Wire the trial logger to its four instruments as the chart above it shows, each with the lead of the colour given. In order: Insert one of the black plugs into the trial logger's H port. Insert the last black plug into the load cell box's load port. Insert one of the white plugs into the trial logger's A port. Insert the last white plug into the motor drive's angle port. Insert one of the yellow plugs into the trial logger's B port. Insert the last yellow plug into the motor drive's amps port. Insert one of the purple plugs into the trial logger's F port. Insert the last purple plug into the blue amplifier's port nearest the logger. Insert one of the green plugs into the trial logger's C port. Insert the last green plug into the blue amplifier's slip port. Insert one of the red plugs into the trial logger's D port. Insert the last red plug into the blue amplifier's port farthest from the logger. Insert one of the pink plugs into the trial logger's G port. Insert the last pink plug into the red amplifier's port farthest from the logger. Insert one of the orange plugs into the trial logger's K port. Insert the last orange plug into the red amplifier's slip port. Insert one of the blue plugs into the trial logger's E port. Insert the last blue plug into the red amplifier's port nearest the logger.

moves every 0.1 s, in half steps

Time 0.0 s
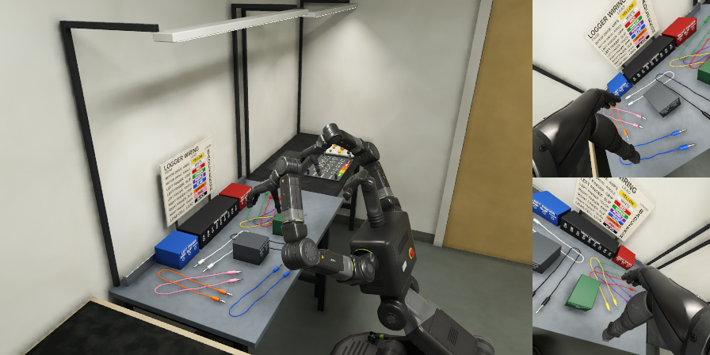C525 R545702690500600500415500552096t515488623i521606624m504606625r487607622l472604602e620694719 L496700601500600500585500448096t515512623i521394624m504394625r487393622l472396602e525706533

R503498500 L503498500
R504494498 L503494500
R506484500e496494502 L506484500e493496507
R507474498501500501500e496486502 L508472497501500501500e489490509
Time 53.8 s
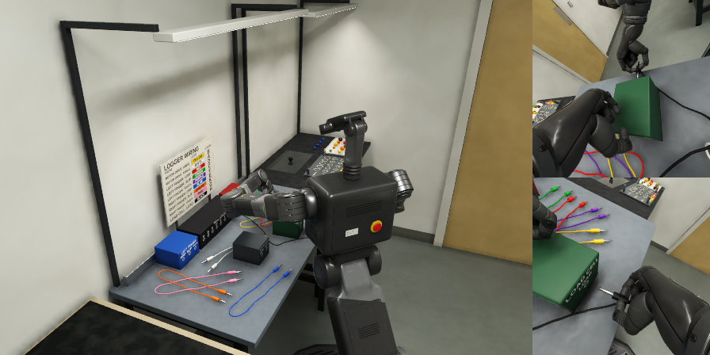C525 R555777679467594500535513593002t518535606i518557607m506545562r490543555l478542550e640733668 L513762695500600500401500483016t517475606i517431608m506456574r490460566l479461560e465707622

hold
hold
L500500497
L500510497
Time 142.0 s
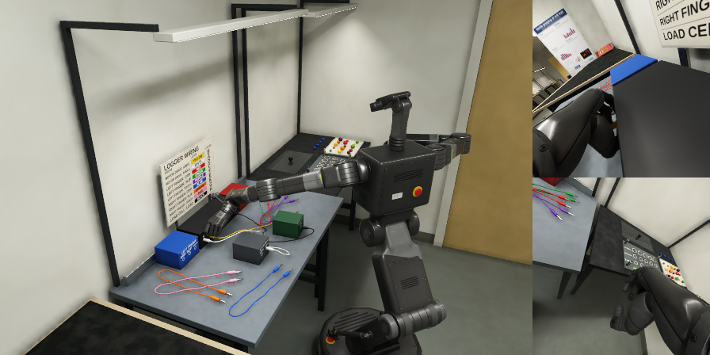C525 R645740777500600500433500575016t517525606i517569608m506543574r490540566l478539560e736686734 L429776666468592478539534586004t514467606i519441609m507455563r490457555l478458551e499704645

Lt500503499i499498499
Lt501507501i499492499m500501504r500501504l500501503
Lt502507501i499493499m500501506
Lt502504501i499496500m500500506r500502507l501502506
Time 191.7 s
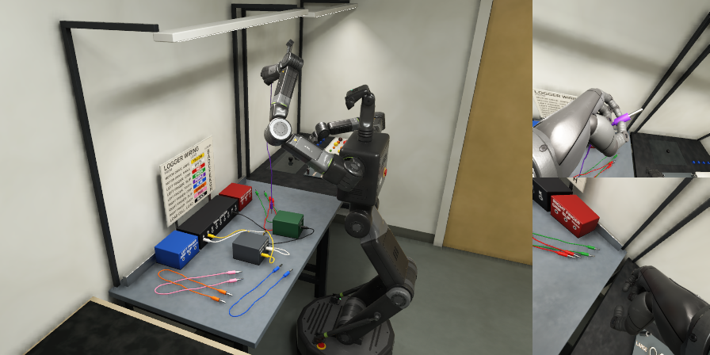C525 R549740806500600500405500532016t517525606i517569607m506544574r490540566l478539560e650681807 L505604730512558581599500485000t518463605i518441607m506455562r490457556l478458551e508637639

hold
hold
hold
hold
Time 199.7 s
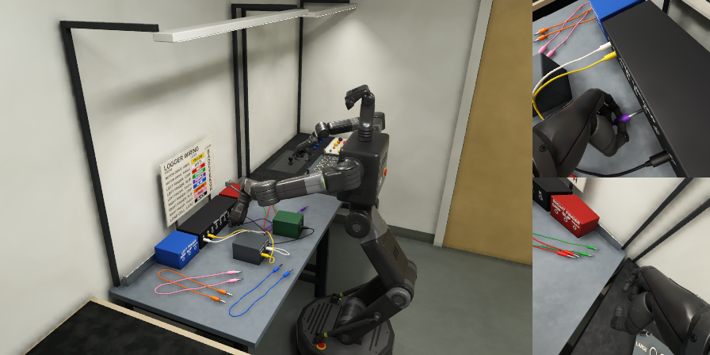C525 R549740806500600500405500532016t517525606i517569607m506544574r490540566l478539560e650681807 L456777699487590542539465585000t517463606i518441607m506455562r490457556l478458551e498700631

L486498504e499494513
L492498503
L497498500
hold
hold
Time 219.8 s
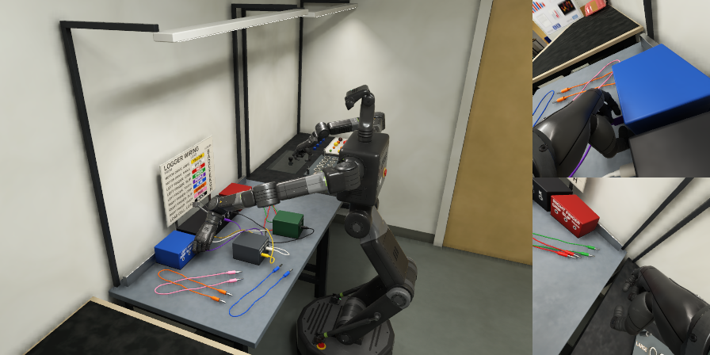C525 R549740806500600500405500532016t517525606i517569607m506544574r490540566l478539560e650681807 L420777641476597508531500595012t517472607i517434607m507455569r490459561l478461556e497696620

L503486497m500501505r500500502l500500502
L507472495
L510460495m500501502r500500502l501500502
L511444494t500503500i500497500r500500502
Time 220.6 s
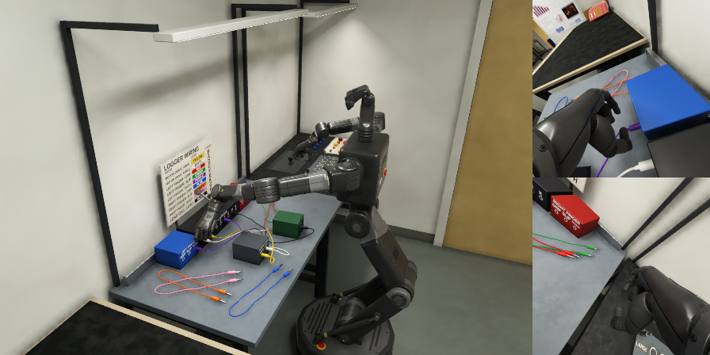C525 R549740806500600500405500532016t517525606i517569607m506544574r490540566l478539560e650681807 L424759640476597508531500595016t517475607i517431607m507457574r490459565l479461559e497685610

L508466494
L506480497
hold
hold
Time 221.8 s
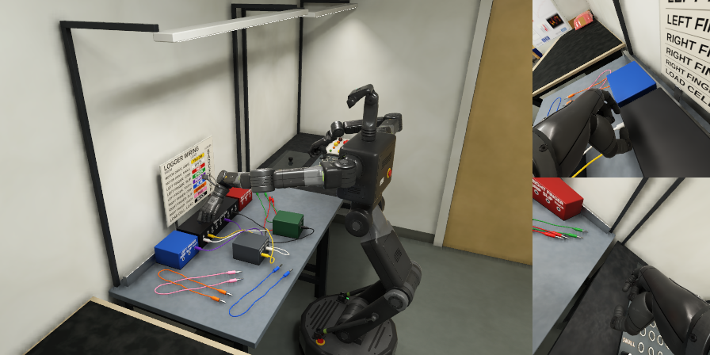C525 R572740814500600500411500545016t517525606i517569607m506544574r490540566l478539560e672681801 L425755666477597511544500590016t517475607i517431607m507457574r490460566l479461559e493683625

B489488432
B488487426
B487487424
B487487422
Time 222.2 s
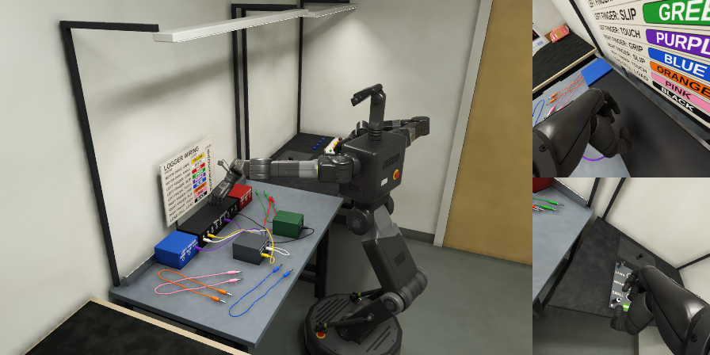C525 R614740820500600500424500565016t517525606i517569607m506544574r490540566l478539560e704681785 L436755713481597516565500576016t517475607i517431607m507457574r490460566l479461559e492683652

B487487421
B487487423
B488488429
B489489433
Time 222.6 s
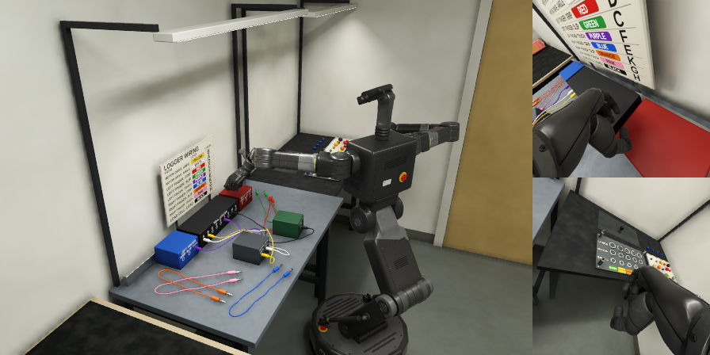C525 R653740816500600500441500581016t517525606i517569607m506544574r490540566l478539560e733681762 L455755751485597520580500560016t517475607i517431607m507457574r490460566l479461559e496683681

B490490440
B491491448
B493493459
B495495470
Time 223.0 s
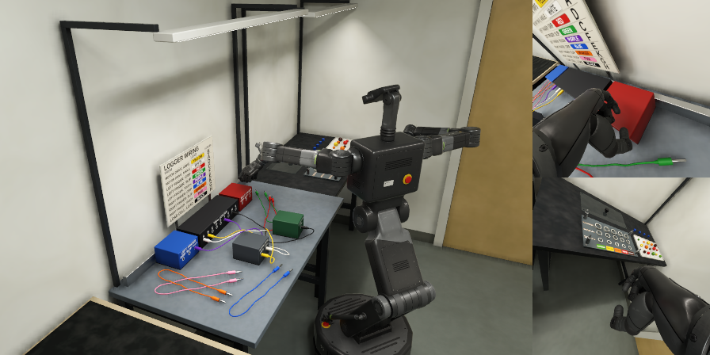C525 R678740809500600500453500589016t517525606i517569607m506544574r490540566l478539560e750681742 L472754774488597522588500547016t517475607i517431607m507457574r490460566l479461559e503683699

B497497481
hold
hold
hold
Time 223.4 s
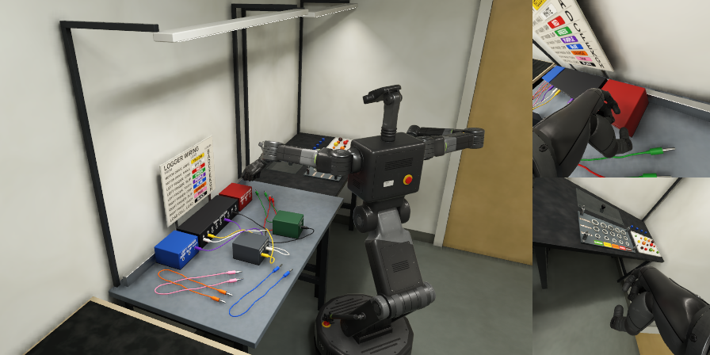C525 R681740808500600500455500589016t517525606i517569607m506544574r490540566l478539560e753681737 L475755777488597522589500546016t517475607i517431607m507457574r490460566l479461559e505683703

hold
hold
hold
L510502507501506501500
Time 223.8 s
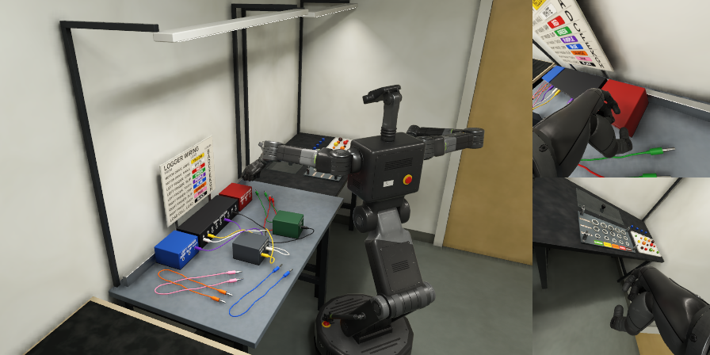C525 R681740808500600500455500589016t517525606i517569607m506544574r490540566l478539560e753681737 L475755777488597522589500545016t517475607i517431607m507457574r490460566l479461559e505683703

L521506516504514501500
L530510524506522503500
L534510528507526501500
L533510527506524503500
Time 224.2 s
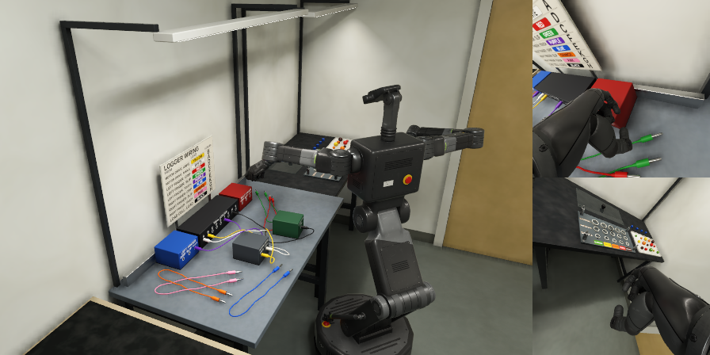C525 R681740808500600500455500589016t517525606i517569607m506544574r490540566l478539560e753681737 L481757782491596528595500531016t517475607i517431607m507457574r490460566l479461559e505684703

L527508521504520501500
L516506512
hold
hold
hold
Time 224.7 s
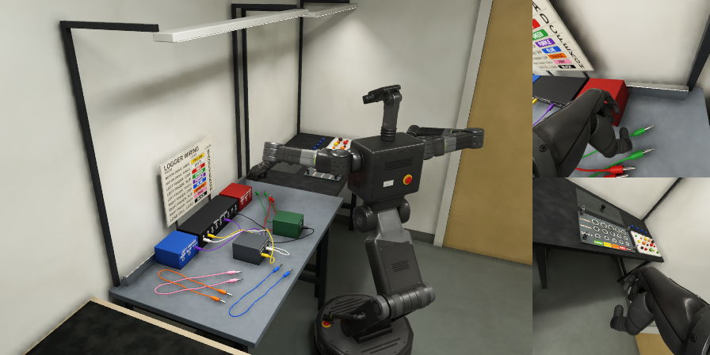C525 R681740808500600500455500589016t517525606i517569607m506544574r490540566l478539560e753681737 L484758785492595529597500525016t517475607i517431607m507457574r490460566l479461559e505684704

L499504499
L499514501
L497530506
L498542509503502500500e511522515
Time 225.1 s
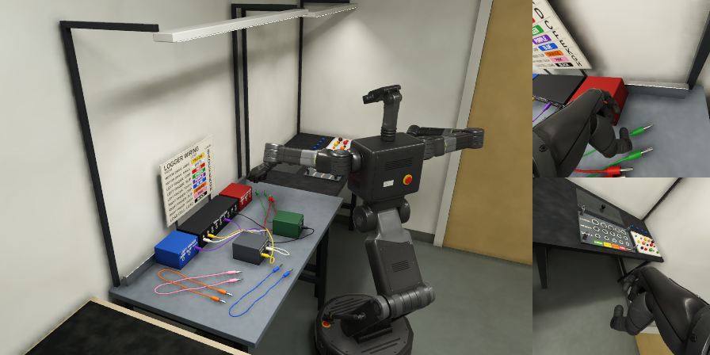C525 R681740808500600500455500589016t517525606i517569607m506544574r490540566l478539560e753681737 L484762786492595530597500525016t517475607i517431607m507457574r490460566l479461559e506686705

L496552510e515526522
L495554512
L495556512
L496554510
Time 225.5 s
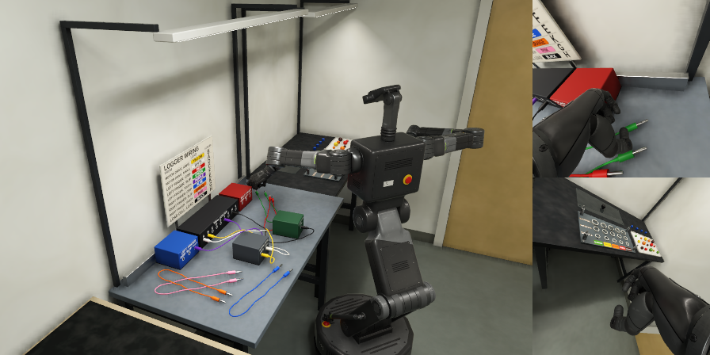C525 R681740808500600500455500589016t517525606i517569607m506544574r490540566l478539560e753681737 L483774789493595530597500524016t517475607i517431607m507457574r490460566l479461559e510692709

L498550509
L499544507
L499536501
L499528499t500497500i500502500
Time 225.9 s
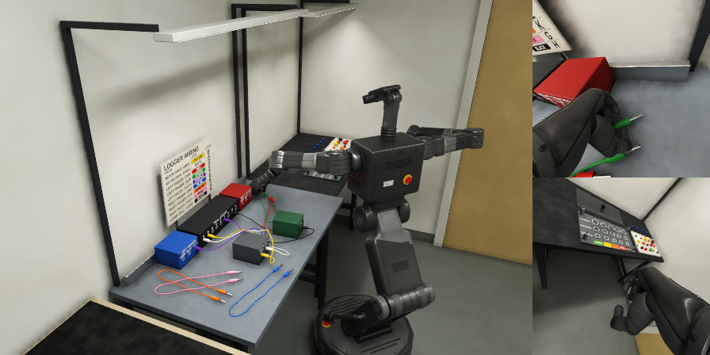C525 R681740808500600500455500589016t517525606i517569607m506544574r490540566l478539560e753681737 L483783790493595530597500524016t517475607i517431607m507457574r490460566l479461559e514699712

L499520499t500497499
L501514499t501492497i501507497m500500498r500500498l500500498
Lt500501500i500501500m499500500r500500501l500501500
Lt500495498i501506498m500500498r500500499l500500499
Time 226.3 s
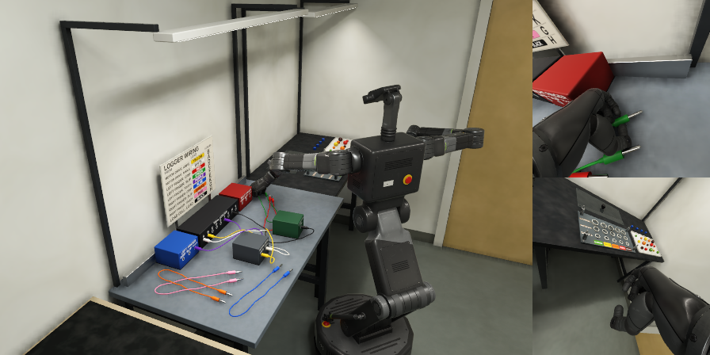C525 R681740808500600500455500589016t517525606i517569607m506544574r490540566l478539560e753681737 L483786790493595531597500524008t518469605i518435606m506457573r490460565l479461558e515702713

Lt500491497i501509497m500500497r500500497l500500498
Lt500501501i500500501m500500501r500500501l500500501
Lt500500502i500502503r500500502
Lt501497500i501504500m500500502r500500501l500500501
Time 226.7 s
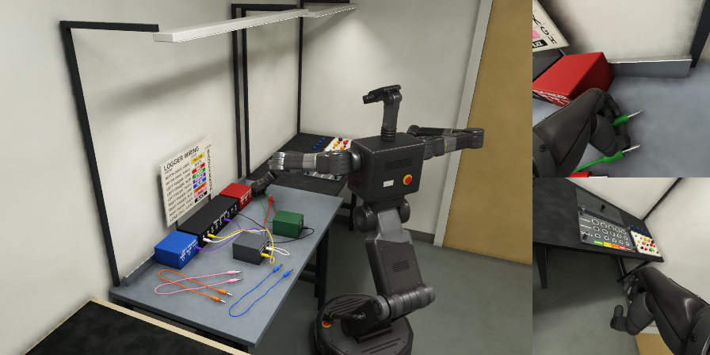C525 R681740808500600500455500589016t517525606i517569607m506544574r490540566l478539560e753681737 L483785790493595531597500524005t518468605i518438607m506457573r490460566l479461559e515702713

Lt502485493i503515492m500500497r500500497l501499498
Lt503477487i505521486
Li503519488m500500497r500500497l501499497
L499498499i503519488m500500497r500500497
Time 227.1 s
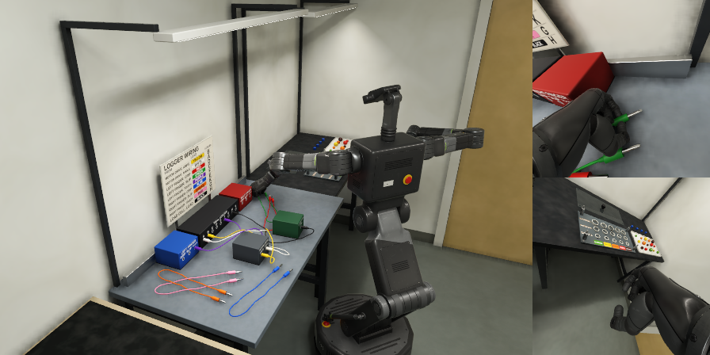C525 R681740808500600500455500589016t517525606i517569607m506544574r490540566l478539560e753681737 L483786790493595531597500524000t518464605i519442606m506457570r490460562l479460556e515702713

Lm500500497l500500498
Li504520487m500500497r500500497l500500498
Lt503480487m500500497l500500498
Lm500500497r500499497l500499498
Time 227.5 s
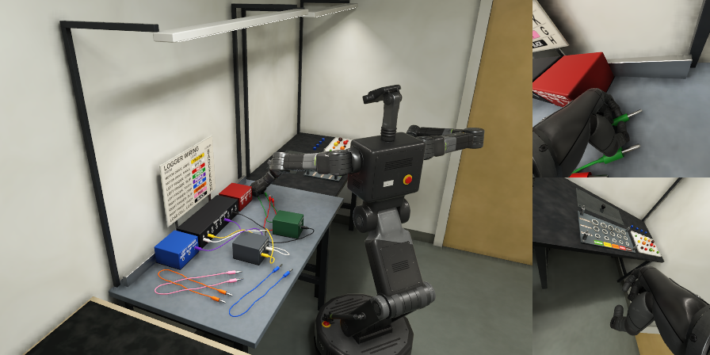C525 R681740808500600500455500589016t517525606i517569607m506544574r490540566l478539560e753681737 L483786790493595531597500524000t518463605i519441607m506457566r490460559l479460554e515702713

hold
L500492497m500499498l500499498
L500482497r499499498e493484499
L500466497e487472494
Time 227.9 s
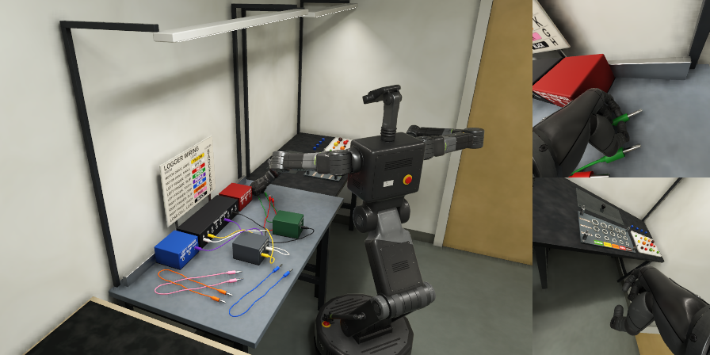C525 R681740808500600500455500589016t517525606i517569607m506544574r490540566l478539560e753681737 L483783790492595531597500524000t518463605i519441607m506456564r490459557l478459552e515700713

L503448497503502500500m500499499r500499499l500499499e478464486
L510424495503506500500e469452475
L515404495506508500500r500498499e464442471
L524388495508512500500e461436460
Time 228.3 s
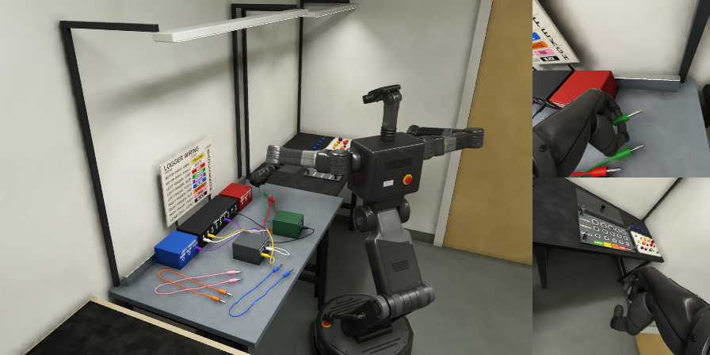C525 R681740808500600500455500589016t517525606i517569607m506544574r490540566l478539560e753680737 L485767790494594534598499520000t518463605i519441607m506455563r490457556l478458551e509691708

L528378493508514500500e464434454
L528370490510514501500e468436452
L526368489511514499500e472438450
Re500500500 L523372480513516498500e473446441
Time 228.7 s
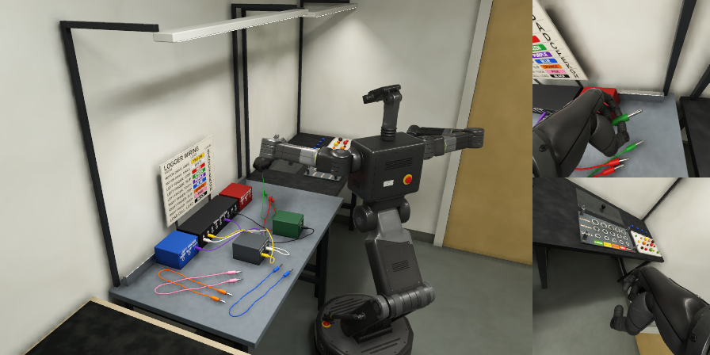C525 R681740808500600500455500589016t517525606i517569607m506544574r490540566l478539560e753680737 L490745789496591540599499511000t518463605i519441607m506455563r490457556l478458551e502678698

L520374472513516498500e472454429
L513376458515516498500e473460419
L509378449517516499500e475464408
L506376446518518498500
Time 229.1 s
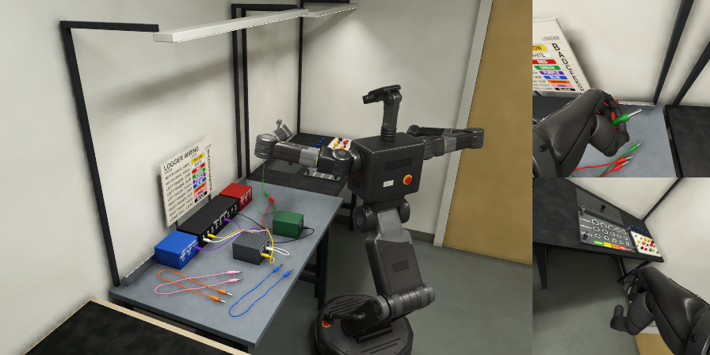C525 R681740808500600500455500589016t517525606i517569607m506544574r490540566l478539560e753681737 L494716780503586551600498498000t518463605i519441607m506455563r490457556l478458551e497669682

L506378443517518496500
L506378443518516495500
L504380442518516495500
L504380445518518495500e499496421
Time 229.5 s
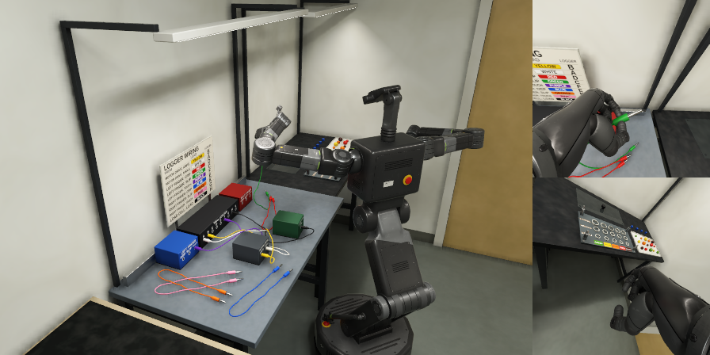C525 R681740808500600500455500589016t517525606i517569607m506544574r490540566l478539560e753681737 L496691769512578561599496486000t518463605i519441607m506455563r490457556l478458551e494667663

L504378445518518495500e502498429
L504380445517516496500e504500439
L503380443517516496500e504506445
L504378445520518496500e506502454
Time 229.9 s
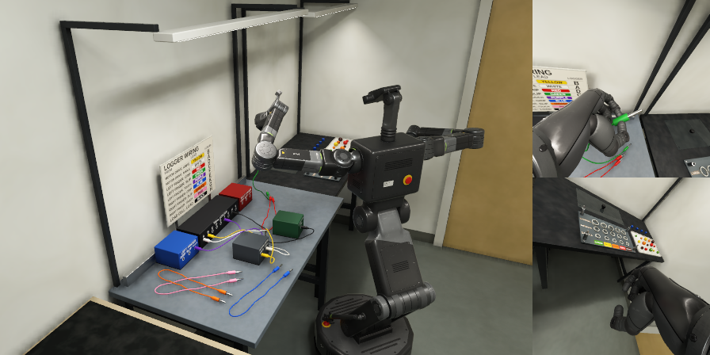C525 R681740808500600500455500589016t517525606i517569607m506544574r490540566l478539560e753681737 L497666758522570568596496474000t518463605i519441607m506455563r490457556l478458551e495667650

L504380445521518497500
L502382448520516499500
L500386452517514499500
L501392466514512499500
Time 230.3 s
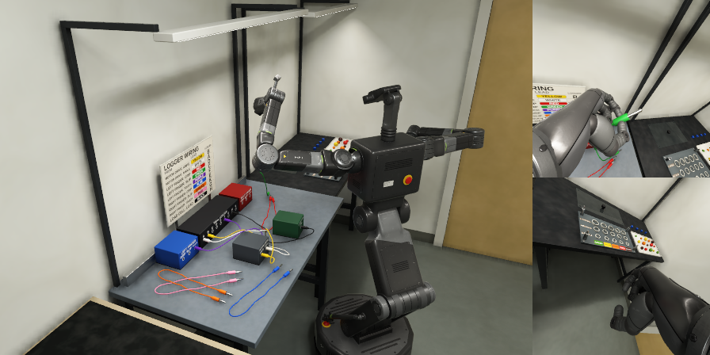C525 R681740807500600500455500589016t517525606i517569607m506544574r490540566l478539560e753681737 L498642747530560574593499463000t518463605i519441607m506455563r490457556l478458551e496667645

L502398477510508498500
L501404490506504500500
L500408497e507448531
L500410500e512442532
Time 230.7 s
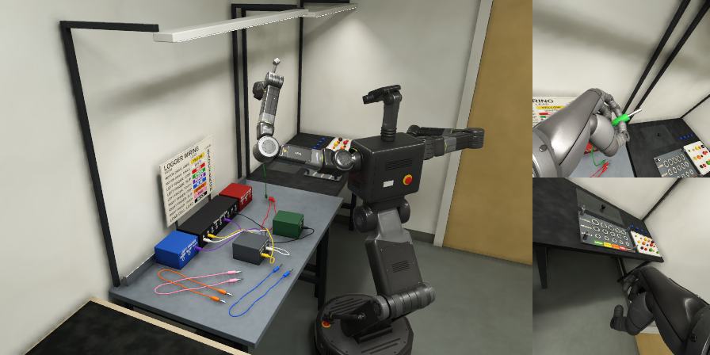C525 R681740808500600500455500589016t517525606i517569607m506544574r490540566l478539560e753681737 L498623745532557575592500460000t518463605i519441607m506455563r490457556l478458551e497659649

L500412500
L500420500
L500430503
L499450501
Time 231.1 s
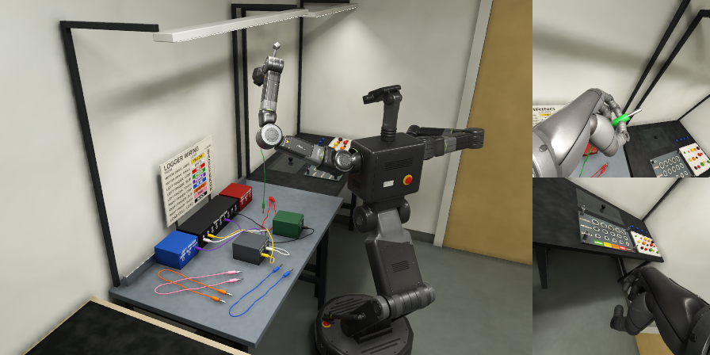C525 R681740808500600500455500589016t517525606i517569607m506544574r490540566l478539560e753681737 L498607745533557575592500460000t518463605i519441607m506455563r490457556l478458551e500648656

L499468501
L500484500
hold
hold
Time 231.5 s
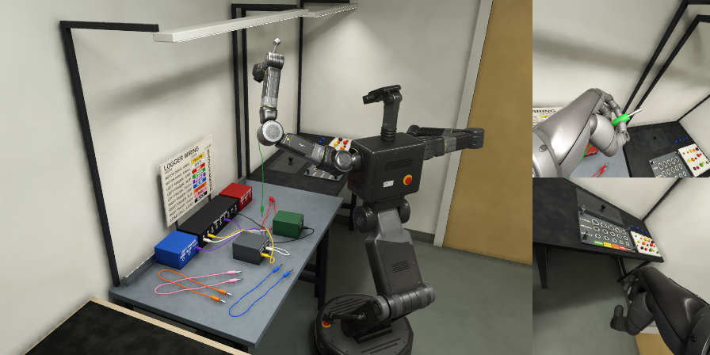C525 R681740808500600500455500589016t517525606i517569607m506544574r490540566l478539560e753681737 L498604745532557576592500461000t518463605i519441607m506455563r490457556l478458551e501645658

hold
hold
L499498501
L499498504
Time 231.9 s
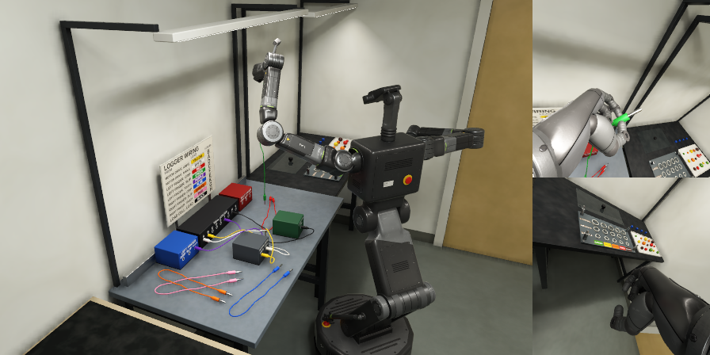C525 R681740808500600500455500589016t517525606i517569607m506544574r490540566l478539560e753681737 L498604745532557576592500461000t518463605i519441607m506455563r490457556l478458551e501645658

hold
hold
L500500500
hold
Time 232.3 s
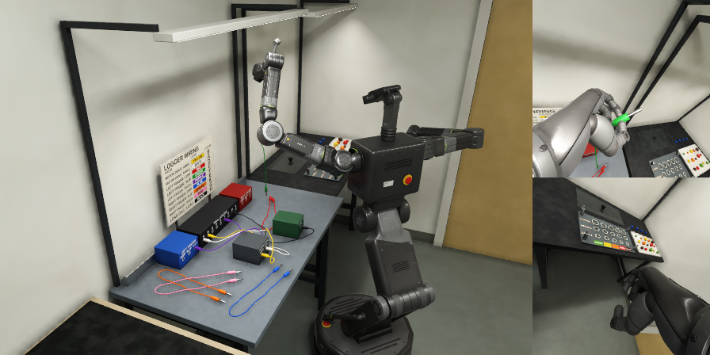C525 R681740808500600500455500589016t517525606i517569607m506544574r490540566l478539560e753681737 L498604745532557576592500461000t518463605i519441607m506455563r490457556l478458551e501645659

hold
hold
hold
hold
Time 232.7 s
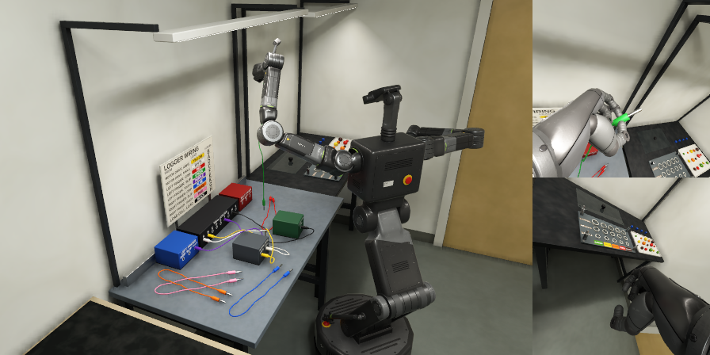C525 R681740808500600500455500589016t517525606i517569607m506544574r490540566l478539560e753681737 L498604745532557576592500461000t518463605i519441607m506455563r490457556l478458551e501645658

hold
hold
hold
Lt502481487i504521485
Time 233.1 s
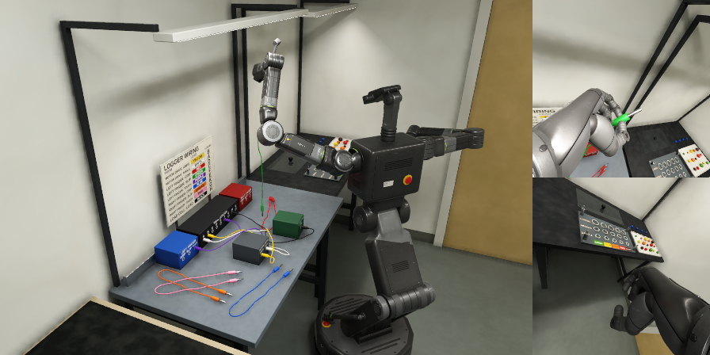C525 R681740808500600500455500589016t517525606i517569607m506544574r490540566l478539560e753681737 L498604745532557576592500461000t518463605i519441607m506455563r490457556l478458551e501645658

hold
hold
hold
hold
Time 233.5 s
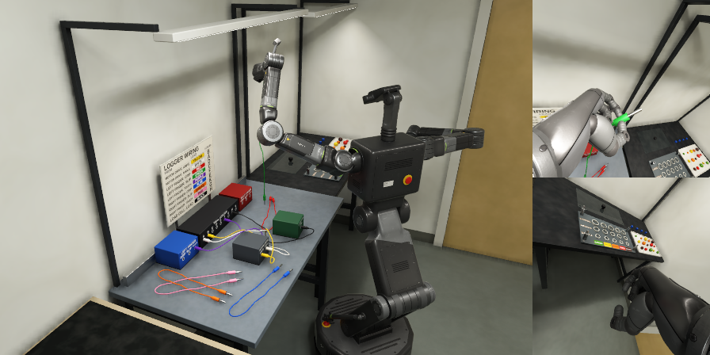C525 R681740808500600500455500589016t517525606i517569607m506544574r490540566l478539560e753681737 L498604745532557576592500461000t518463605i519441607m506455563r490457556l478458551e501645658

hold
hold
hold
hold
